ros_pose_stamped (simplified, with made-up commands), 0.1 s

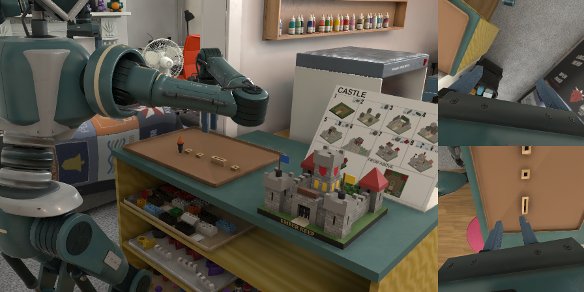R 338 -335 941, -1 -1 -100, 98 -18 0, 34. L 478 233 1102, 0 0 -100, 0 100 0, 110. Base. Camera -820 -830 1322, 88 35 -33, 38 -93 2
right_pose: {position: {x: 0.3381, y: -0.3345, z: 0.9413}, orientation: {x: 0.769, y: 0.639, z: -0.007, w: 0.003}}
right_gripper: {position: 0.0341}
left_pose: {position: {x: 0.4779, y: 0.2327, z: 1.1023}, orientation: {x: 0.000, y: 1.000, z: 0.000, w: 0.000}}
left_gripper: {position: 0.1100}
base: {forward: 0.0000, left: 0.0000, turn_left: 0.000}

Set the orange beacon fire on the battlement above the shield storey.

right_pose: {position: {x: 0.3668, y: -0.2865, z: 0.9333}, orientation: {x: 0.764, y: 0.646, z: -0.004, w: 0.002}}
left_pose: {position: {x: 0.4778, y: 0.2329, z: 1.1023}, orientation: {x: 0.000, y: 1.000, z: 0.000, w: 0.000}}
base: {forward: -0.0002, left: 0.0000, turn_left: 0.000}
